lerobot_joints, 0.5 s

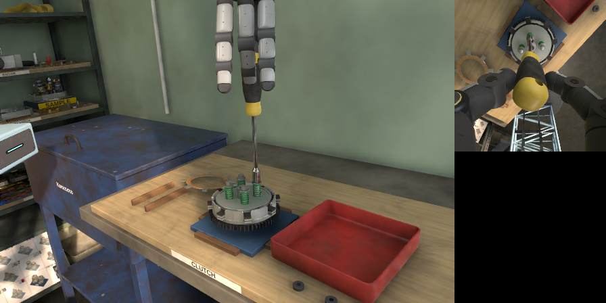R joints -13 23 -17 93 7 65 89, 726 3 307, 0 0 -100, -9 -100 0, 28, tips 0 -27 175, 30 99 175, 0 24 177, -30 100 175. Torso joints 498. Camera 723 -590 371, -7 94 -32, 100 5 -7
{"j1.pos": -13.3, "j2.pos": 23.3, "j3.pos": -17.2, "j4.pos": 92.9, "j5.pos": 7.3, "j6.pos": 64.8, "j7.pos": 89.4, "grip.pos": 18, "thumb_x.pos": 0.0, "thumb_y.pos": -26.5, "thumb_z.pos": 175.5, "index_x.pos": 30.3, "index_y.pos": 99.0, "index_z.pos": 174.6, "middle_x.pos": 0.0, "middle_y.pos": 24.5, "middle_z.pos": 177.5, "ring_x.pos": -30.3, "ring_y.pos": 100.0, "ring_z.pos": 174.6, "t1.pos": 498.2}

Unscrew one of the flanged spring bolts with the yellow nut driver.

{"j1.pos": -6.1, "j2.pos": 22.6, "j3.pos": -7.6, "j4.pos": 93.0, "j5.pos": 3.1, "j6.pos": 64.4, "j7.pos": 42.3, "grip.pos": 8, "thumb_x.pos": 0.0, "thumb_y.pos": -13.0, "thumb_z.pos": 171.4, "index_x.pos": 30.3, "index_y.pos": 94.1, "index_z.pos": 175.9, "middle_x.pos": 0.0, "middle_y.pos": 3.7, "middle_z.pos": 170.1, "ring_x.pos": -30.3, "ring_y.pos": 99.0, "ring_z.pos": 175.2, "t1.pos": 498.2}
